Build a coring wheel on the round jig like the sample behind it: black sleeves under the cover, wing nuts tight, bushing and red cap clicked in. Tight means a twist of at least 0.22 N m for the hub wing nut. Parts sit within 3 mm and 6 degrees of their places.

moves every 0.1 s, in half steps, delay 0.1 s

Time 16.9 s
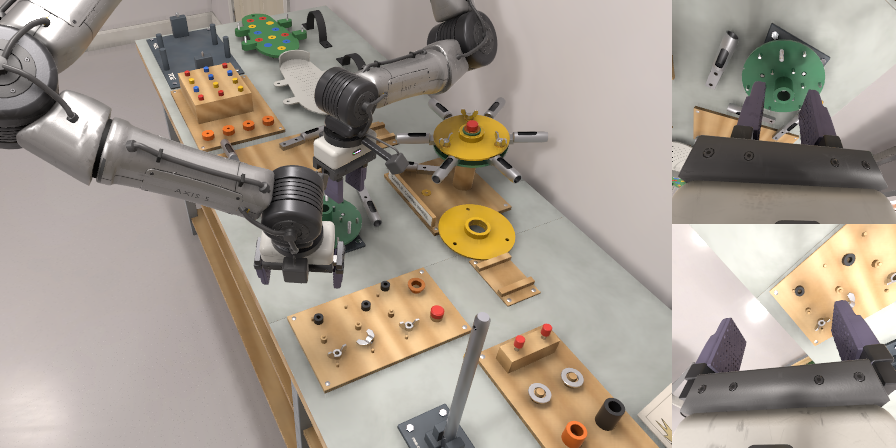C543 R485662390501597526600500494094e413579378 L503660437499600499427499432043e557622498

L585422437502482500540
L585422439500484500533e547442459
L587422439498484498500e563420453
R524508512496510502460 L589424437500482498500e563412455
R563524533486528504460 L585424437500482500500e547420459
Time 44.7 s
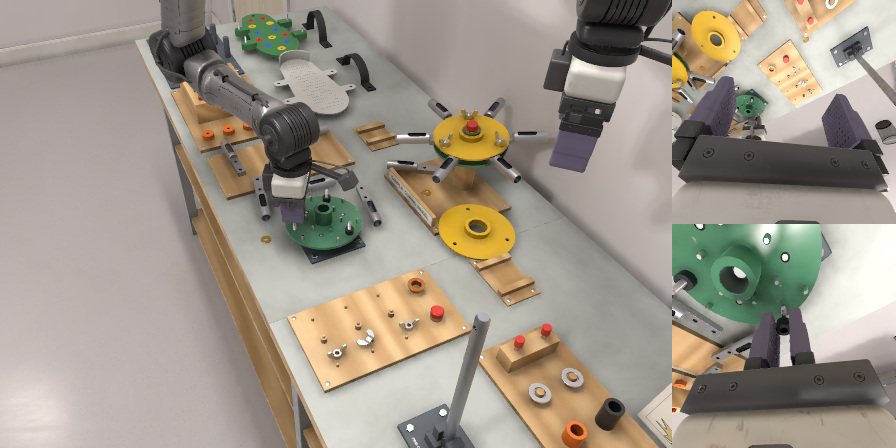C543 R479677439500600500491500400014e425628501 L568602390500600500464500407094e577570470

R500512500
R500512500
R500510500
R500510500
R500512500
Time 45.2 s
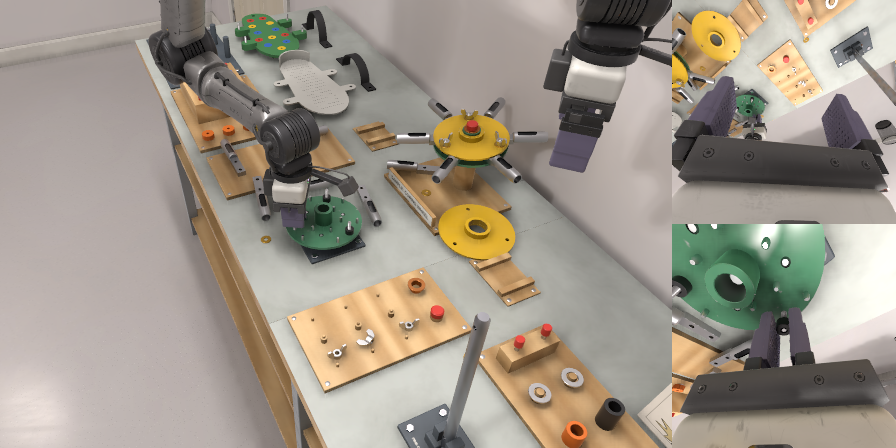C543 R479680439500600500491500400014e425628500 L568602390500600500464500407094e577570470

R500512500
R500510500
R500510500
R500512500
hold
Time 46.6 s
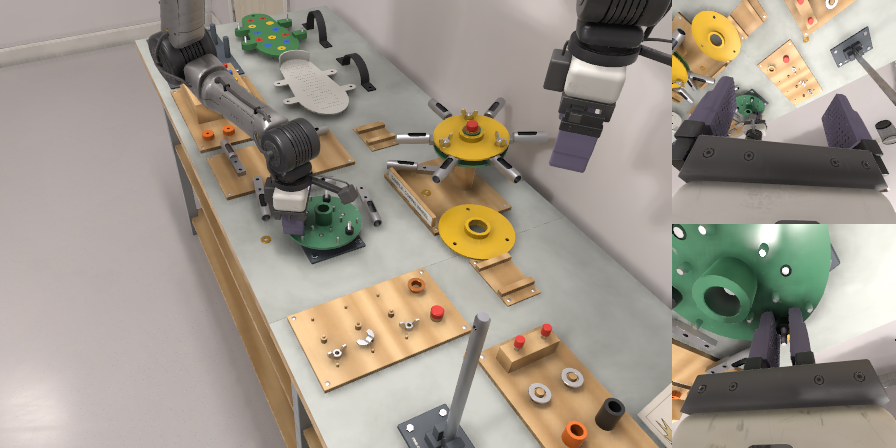C543 R479684439500600500491500400016e425628500 L568602390500600500464500407094e577570470

hold
R500486500
R500462502500502500500
R502458502e488498496
R502476500e463504469
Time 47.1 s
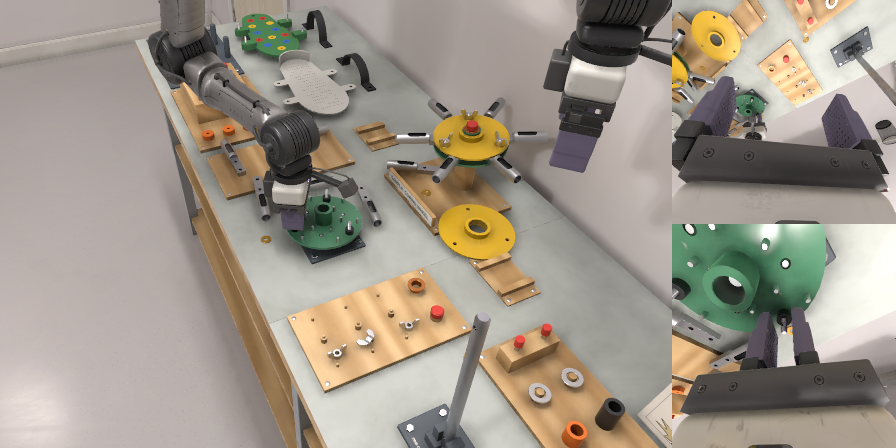C543 R479679439500600500490500400019e425628500 L568602390500600500464500407094e577570470

Re443508443
R498500498498500500500e437506431
Re441502427
Re447500425
Re453500421
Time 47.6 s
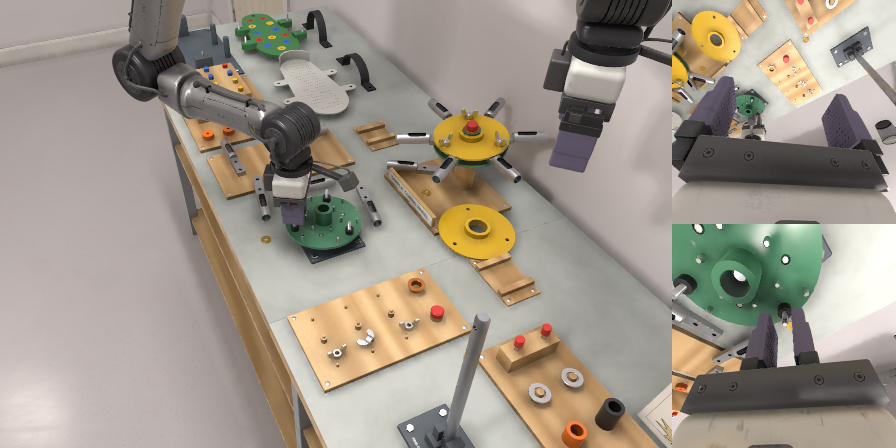C543 R479678439500600499490499401019e413629487 L568602390500600500464500407094e577570470

Re457498419
Re463494417
R502500500e467492415
Re473490412
R502498500502502498507e479490420
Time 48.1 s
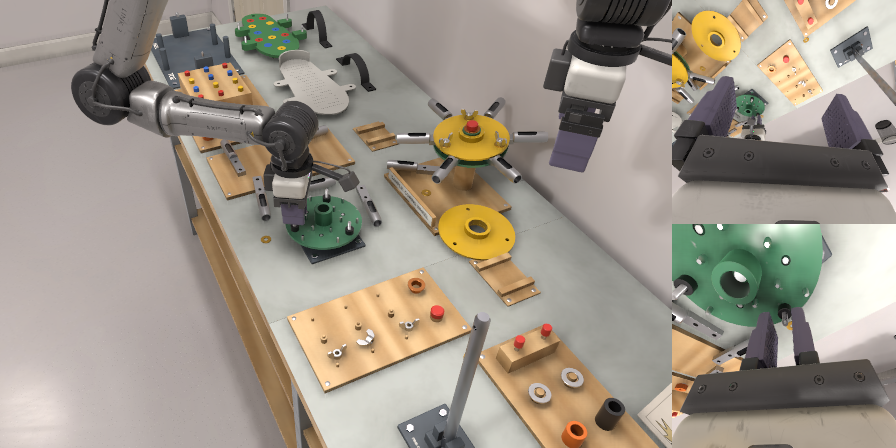C543 R479678439500600499490499401019e402628466 L568602390500600500464500407094e577570470

R518476516502522498500e506504478
R539452535500546500500e539522543
R557446555500560500500e567532587
R563458559500566500500
R565476561500568500500
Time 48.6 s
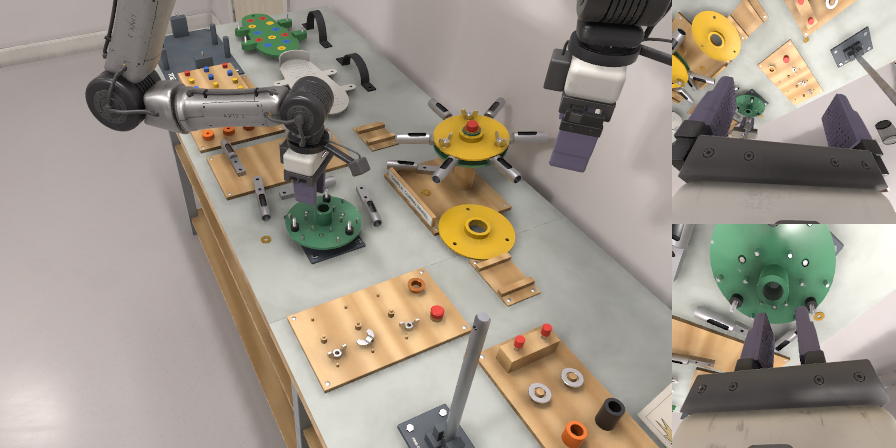C543 R488669447500600500458500409026e407631465 L568602390500600500464500407094e577570470

R569490565500566500500
R569510567500566500500
R567526563500566500500
R561542557500566500500e559488567
R555552549500562500500e543496531
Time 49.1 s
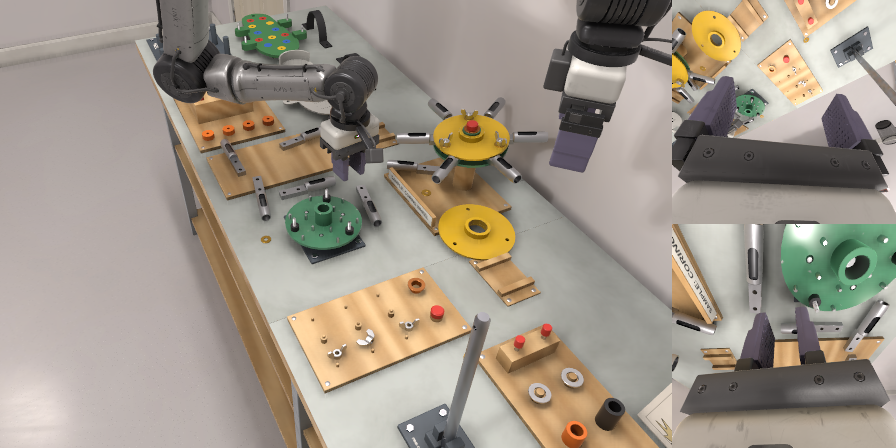C543 R505671464500600500414500449026e428632492 L568602390500600500464500407094e577570470

R537552533498544500500e522502508
R518542516500524498500e506506490
R504524506e496506486
Re496504490
R500500500500500500500
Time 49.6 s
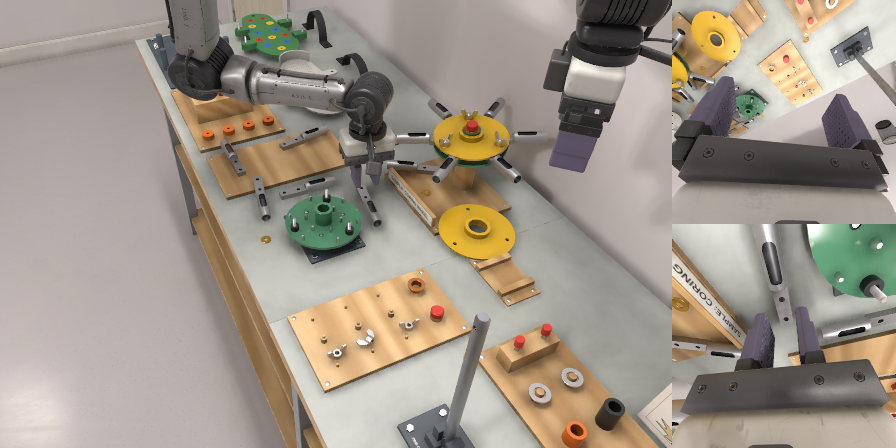C543 R512681470500600500403500475026e434632495 L567602390500600500464500407094e577570470

hold
R500502498
R500512498
R500524500
R502534500
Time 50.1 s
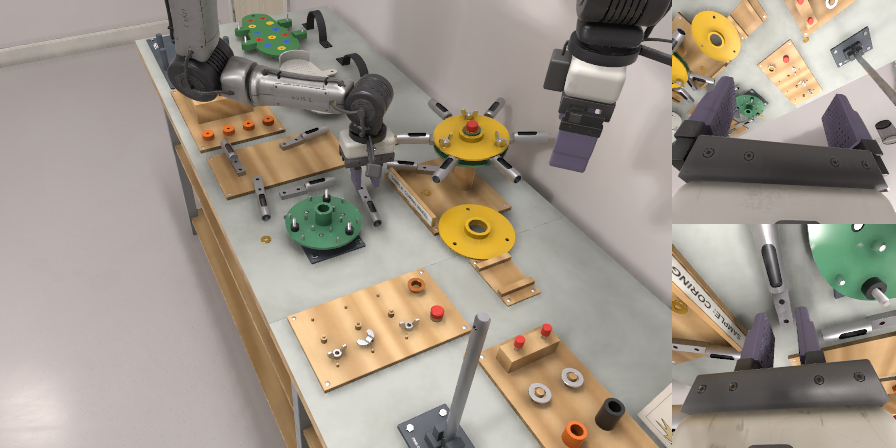C543 R512682470500600500403500475026e434633494 L568602390500600500464500407094e577570470

R502542500
R502540500
R500532500
R500518500
hold
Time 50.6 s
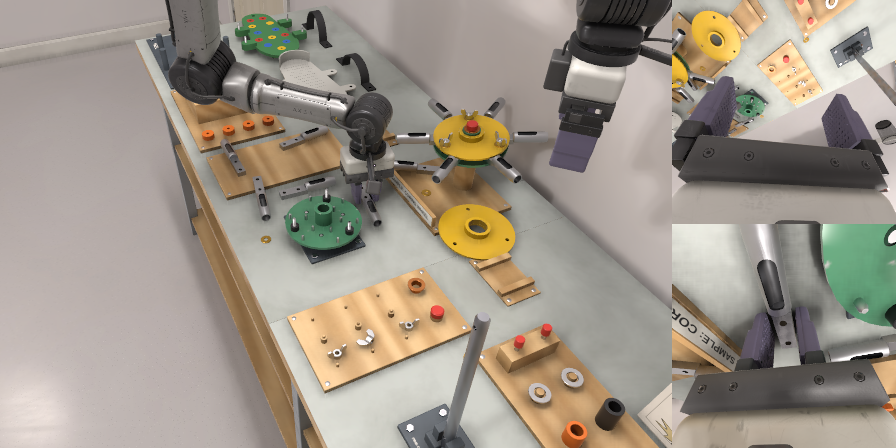C543 R512692470500600500403500475026e435633493 L568602390500600500464500407094e577570470

hold
R500500502500500500474
hold
hold
hold
hold
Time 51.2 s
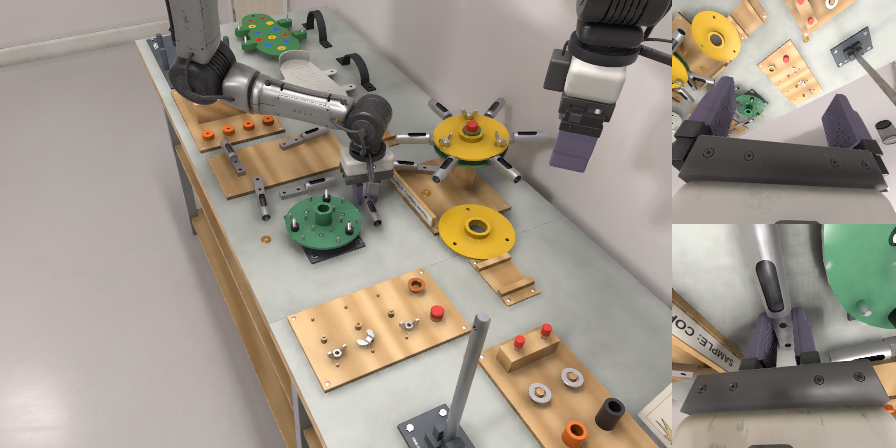C543 R512692470500600500403500475018e435633493 L568602390500600500464500407094e577570470

hold
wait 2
R500464500500498500500
R500426498500496500500
R496406488498492500500
R490410470498490500500e494504484
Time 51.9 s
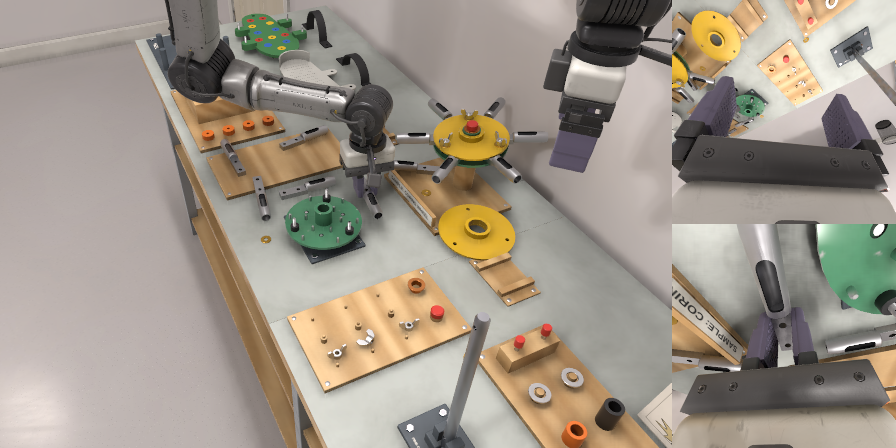C543 R512687470500600500403500474018e434633494 L568602390500600500464500407094e577570470

R475440432498490500500
R464474399500490500500
R456496381500488500500
R454502379498488500500
R458512391498488500500
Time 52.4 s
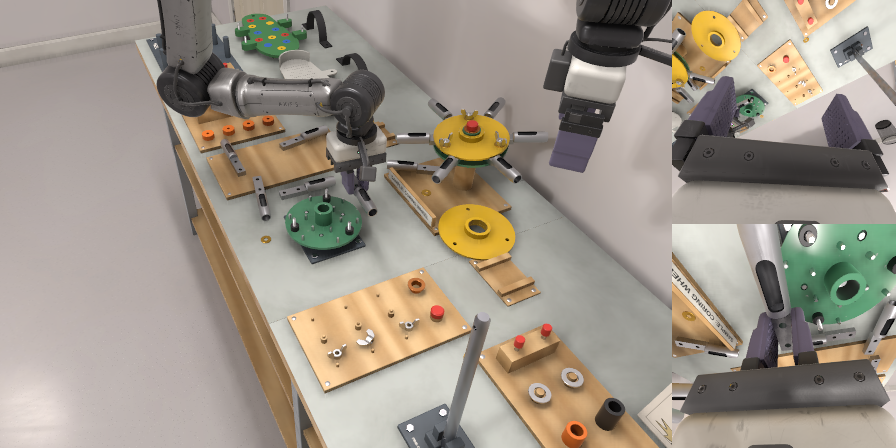C543 R505672451501600500407501465018e430636483 L568602390500600500464500407094e577570470

R464524407498490500500
R479538444498494500500
R492544480498496500500
R500532500
hold
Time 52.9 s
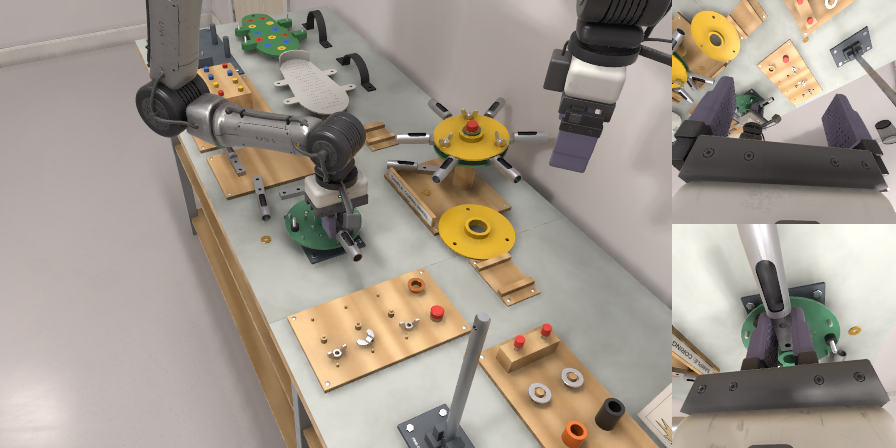C543 R498679432501600498409500457018e425637471 L568602390500600500464500407094e577570470

R500500500
R500500500
hold
R500502502502500500500
R502506502
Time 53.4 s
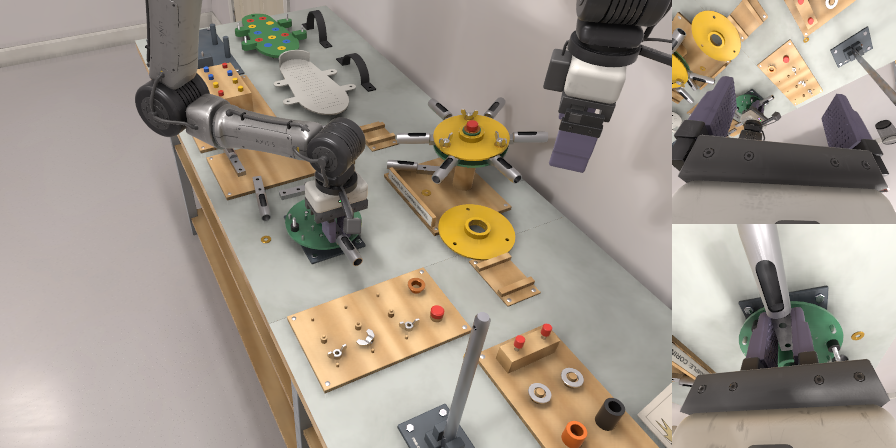C543 R498681432501600498410500457018e425637471 L568602390500600500464500407094e577570470

R502508502
R500508502
R500512502
R500516502
R500500502500500500500
hold
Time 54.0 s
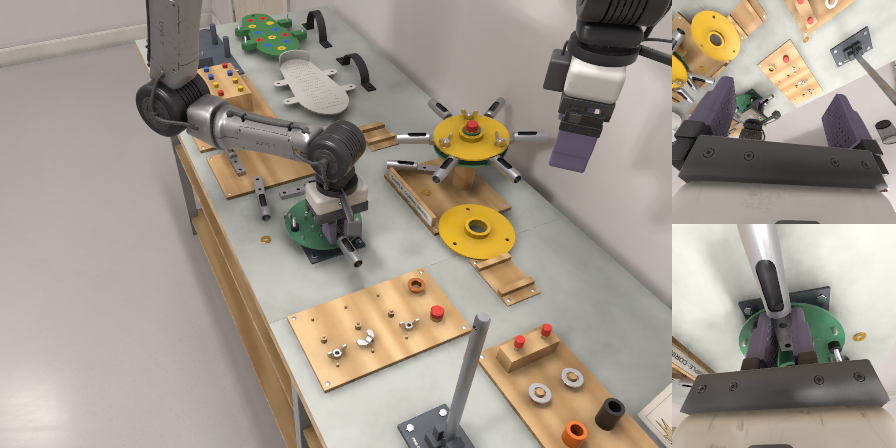C543 R498682432501600499410500457018e426637471 L567602390500600500464500407094e577570470

hold
hold
hold
hold
R500494500
R500492500
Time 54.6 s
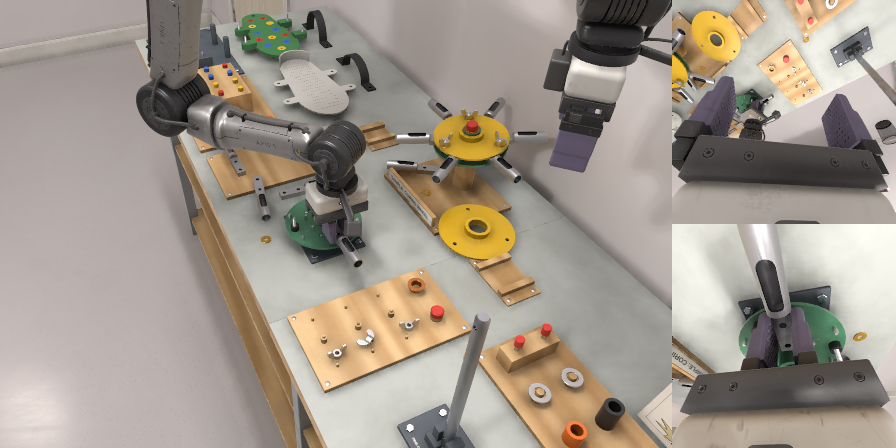C543 R498682432501600500410500457018e426637471 L568602390500600500464500407094e577570470

hold
hold
hold
R500500500498500502500
R500504500
R500508500498502502500
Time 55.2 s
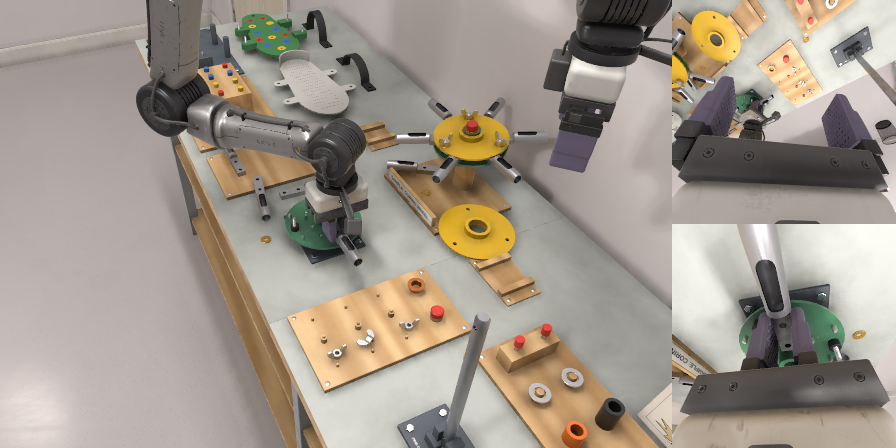C543 R498681433500600499410500457018e426637471 L568602390500600500464500407094e577570470

R500508500
R500508500
R500508500
R500508500
R500508500
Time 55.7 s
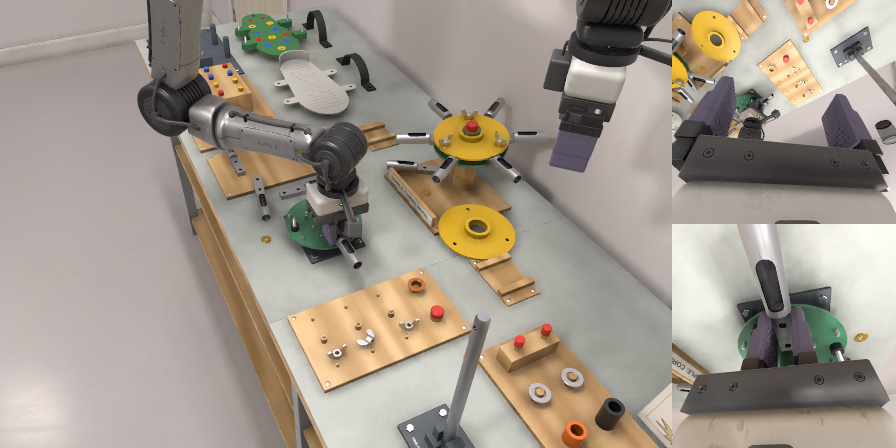C543 R498683433499600498409498458018e426637471 L568602390500600500464500407094e577570470

R500506500
hold
hold
R500500500
hold
hold
hold
R500500500500500500510
R500500500500500500505
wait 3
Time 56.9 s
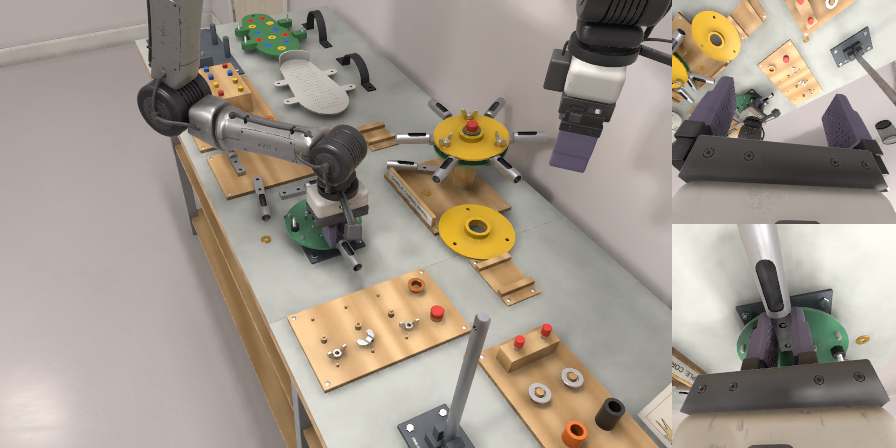C543 R498684433499600498409499458018e426637471 L568602390500600500464500407094e577570470

hold
R500492500
R500470502500498500500
R494452512500488500503
R485452532500466500500
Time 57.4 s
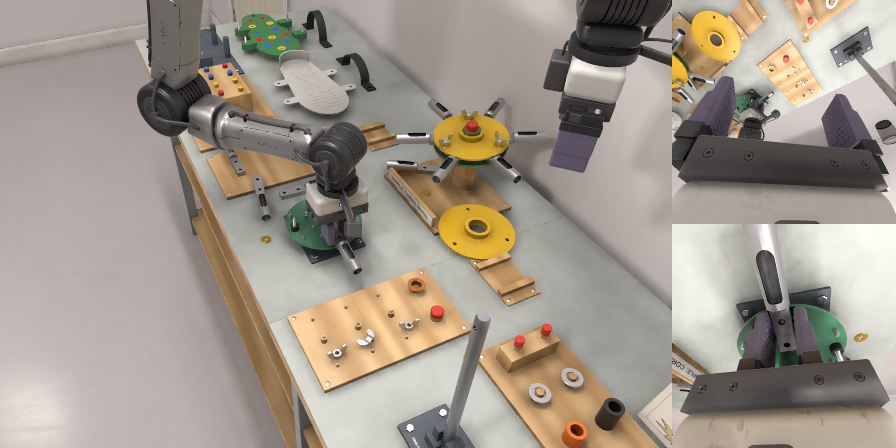C543 R498682433499600498410499457023e426637471 L568602390500600500464500407094e577570470

R475462550502444500500
R469472561502434500500
R467480563502432502500
R467490567502432502500
R467496567502432500500
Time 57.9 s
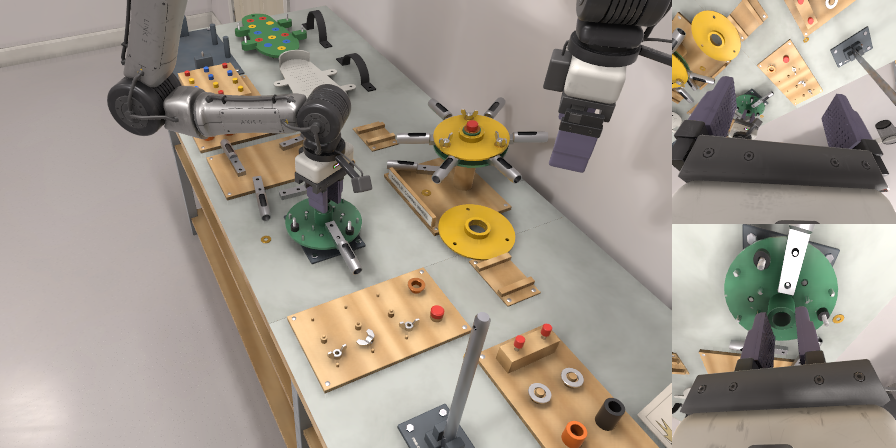C543 R492672445500600499438499421026e413634466 L568602390500600500464500407094e577570470

R467500569502432500500
R467504567500432500500
R467510567500432500500
R467518565502432502500
R469526563502434502500
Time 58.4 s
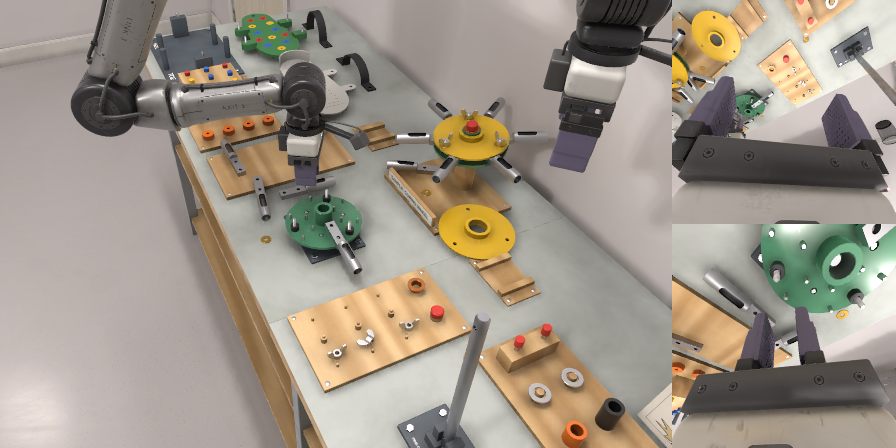C543 R484672461500600499489499401026e401628458 L568602390500600500464500407094e577570470

R475530552502442502500
R483532534500464500500
R492526514500484500500
R498514504
hold
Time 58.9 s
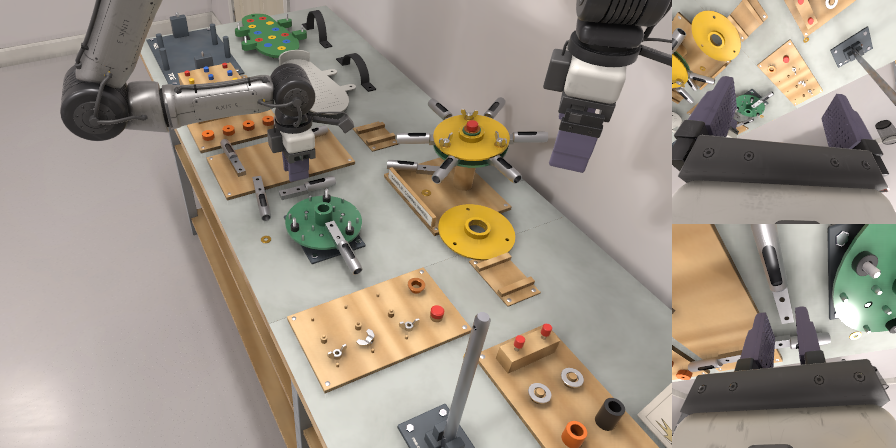C543 R477680474500600499536499407026e399626453 L568602390500600500464500407094e577570470

hold
R500500500
R500506500
R498518500
R496530498502498500500
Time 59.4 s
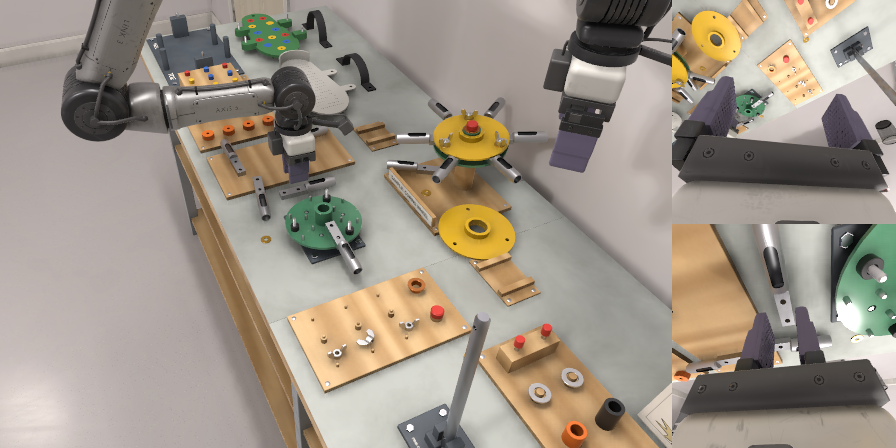C543 R477681474499600499536500407026e399627452 L568602390500600500464500407094e577570470

R496542498
R498544498
R500536500
R500524500
R500512500
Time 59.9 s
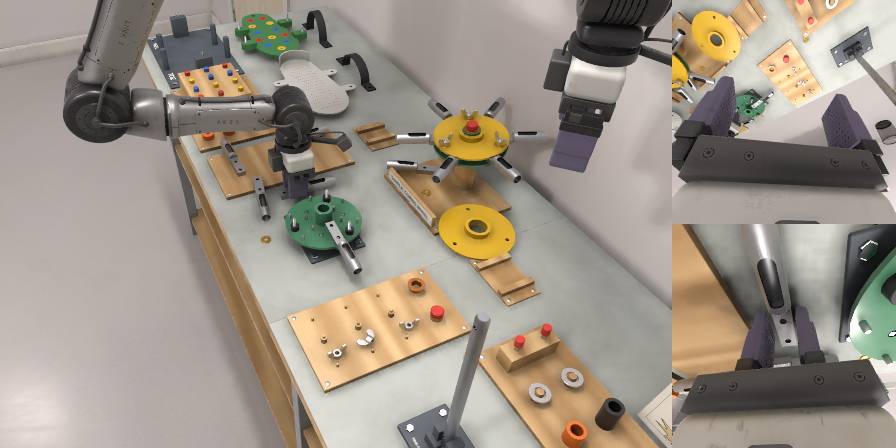C543 R477691474499600500537501407026e400627452 L568602390500600500464500407094e577570470

R500504500
hold
R500500500500500500474
hold
hold
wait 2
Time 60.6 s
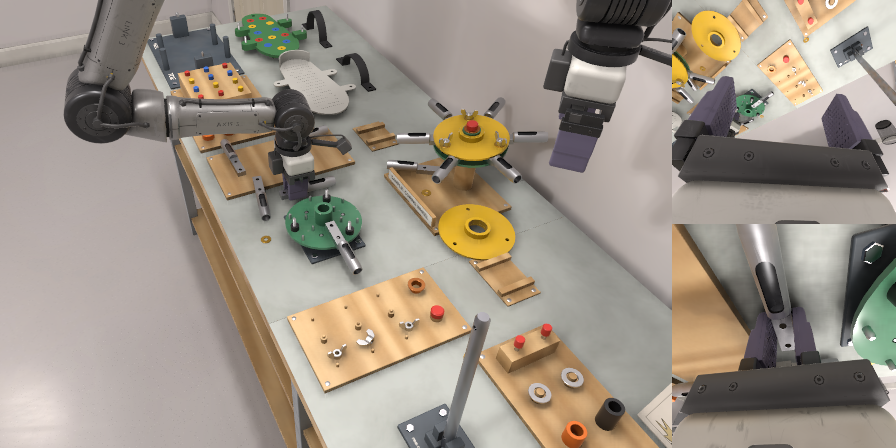C543 R477692474499600500537501407021e400627452 L568602390500600500464500407094e577570470

hold
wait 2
R508468486500506500500
R519434468500516500500
R535416441500526500500
R549420421498534500500
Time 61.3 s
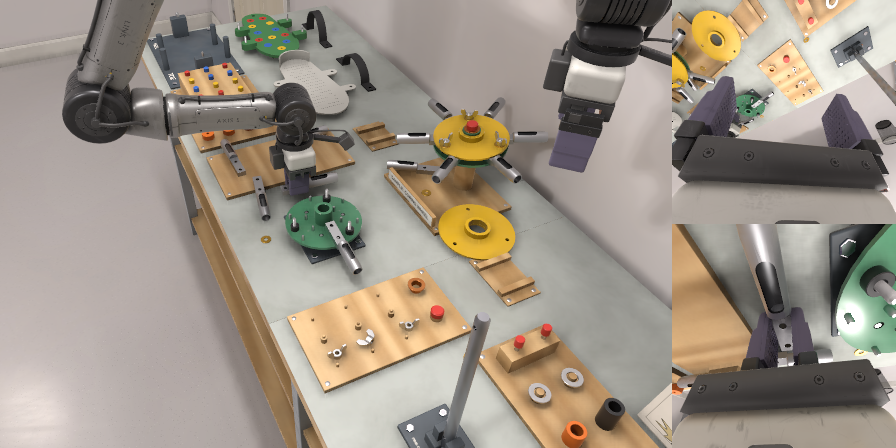C543 R478686471499600501532501405018e400627451 L568602390500600500464500407094e577570470

R560434403498540500500
R566454397500540500500
R566476401500536500500
R567492417500530500500
R563506461498518500500
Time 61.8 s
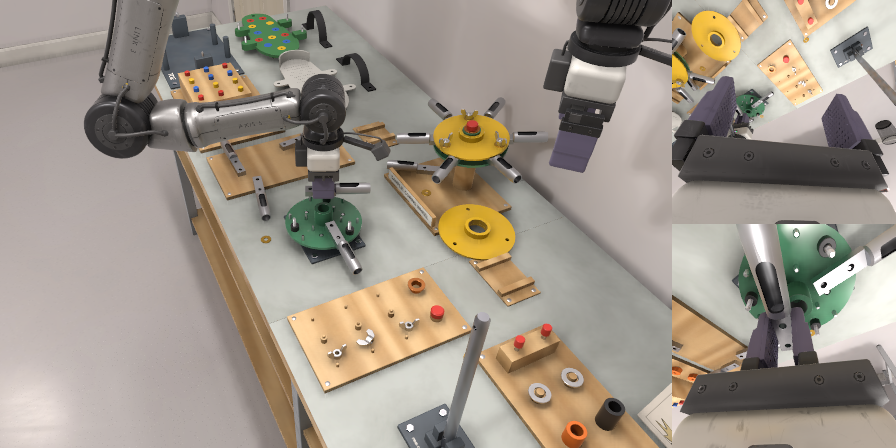C543 R493671447499600501500501400018e412633447 L568602390500600500464500407094e577570470

R560516503498508500500
R542528521
R522534514
R506536504
R500532500
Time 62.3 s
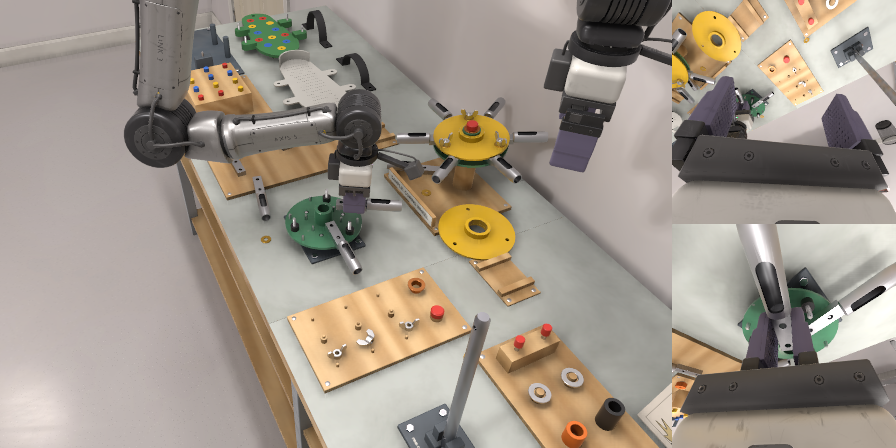C543 R506676444499600500492500400018e425637448 L568602390500600500464500407094e577570470

R500520502
hold
hold
hold
R500502500
R498506500
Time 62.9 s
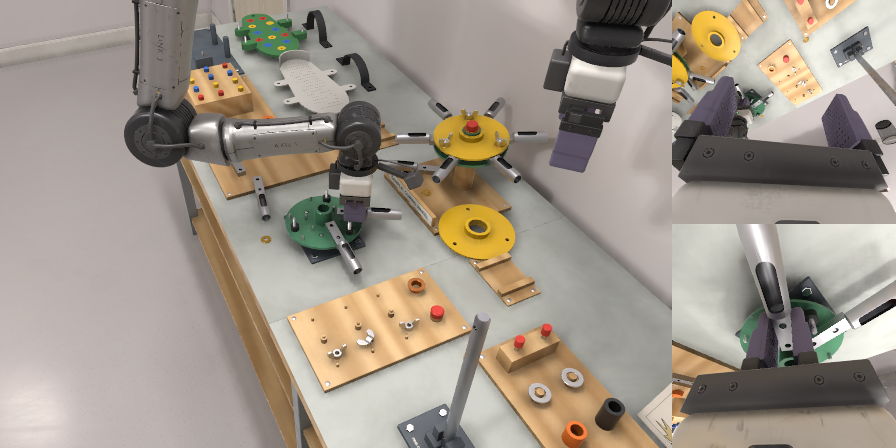C543 R506681444499600500492500400018e425637449 L568602390500600500464500407094e577570470

R498508500
R498508500
R500510500
R500510500
R500508500
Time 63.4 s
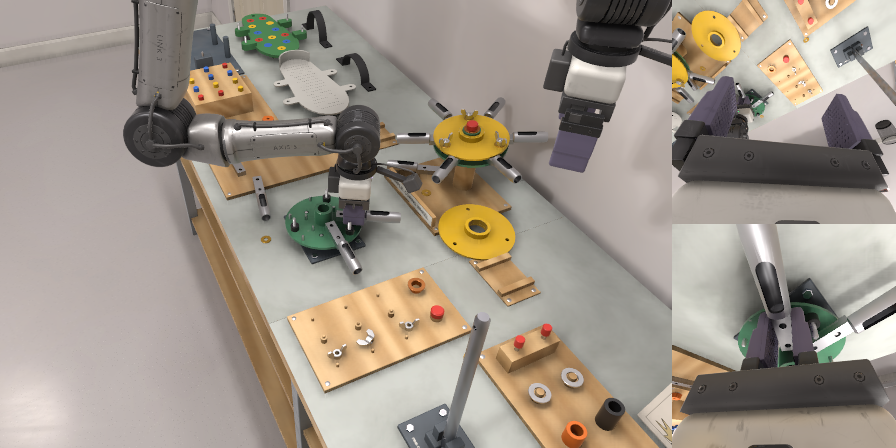C543 R506683444499600500492500400018e425637449 L568602390500600500464500407094e577570470

R500508500
R500506500
hold
R500502500
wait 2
R500500500
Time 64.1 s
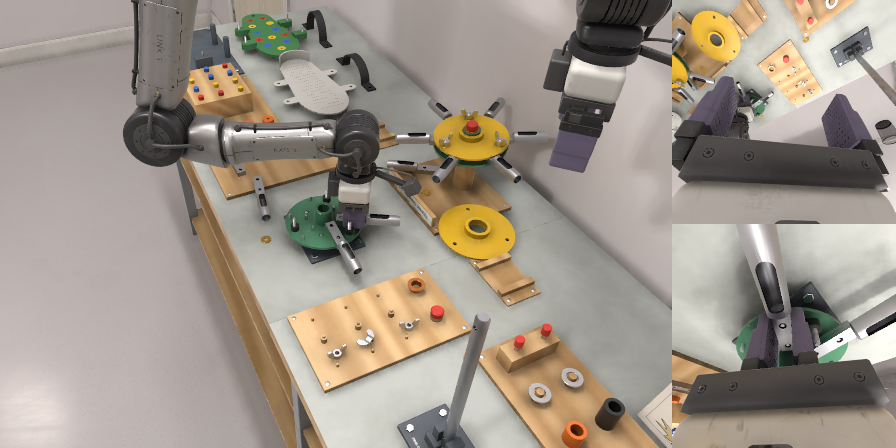C543 R506684444499600500492500400018e425637449 L568602390500600500464500407094e577570470

hold
hold
hold
R500500500500500500510
R500500500500500500505
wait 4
R500492500
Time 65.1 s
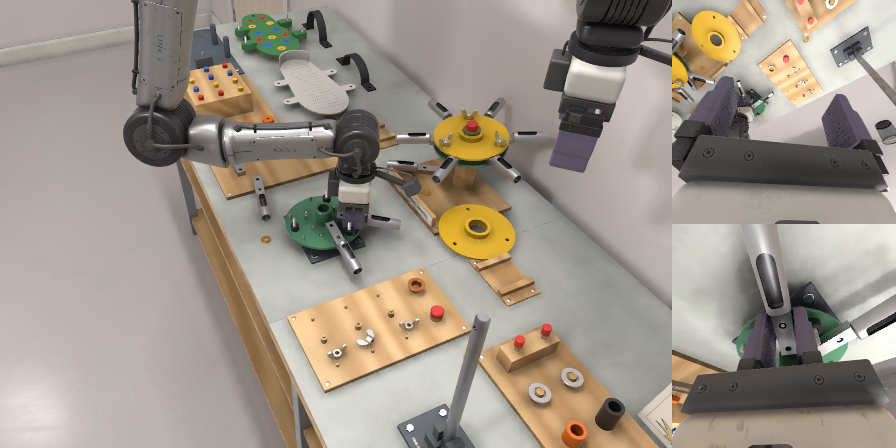C543 R506684444499600500492500400023e425637449 L568602390500600500464500407094e577570470

R498472500
R492456504500490500503
R474456514502468500500
R458464525502450498500
R448472529502440498500
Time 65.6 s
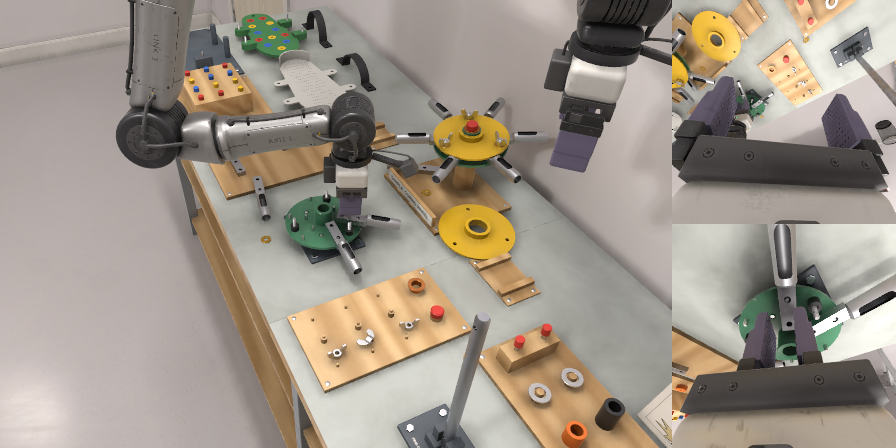C543 R503676446500600500506500400023e422636446 L568602390500600500464500407094e577570470

R447478533502436498500
R447486533502434498500
R445492535504434500500
R443498535504434500500
R445500535504436500500
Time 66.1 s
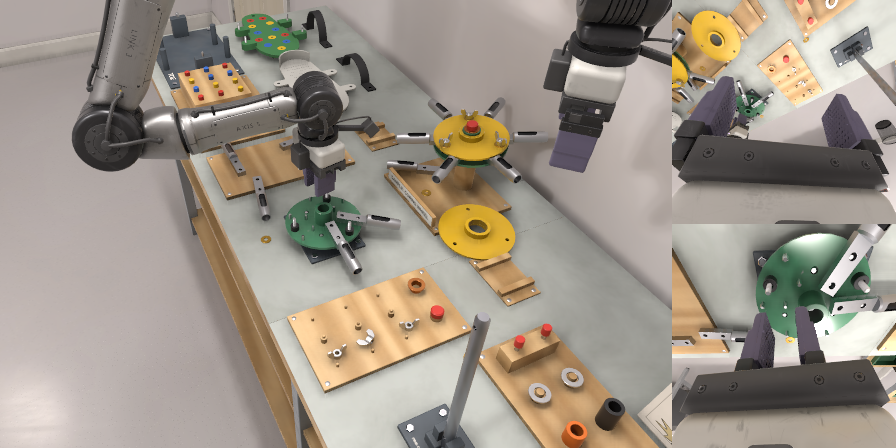C543 R488672455500600503561502420026e410629435 L568602390500600500464500407094e577570470

R443500535504436500500
R443500535504436500500
R443500535504436500500
R443502535504434500500
R443508535504434500500
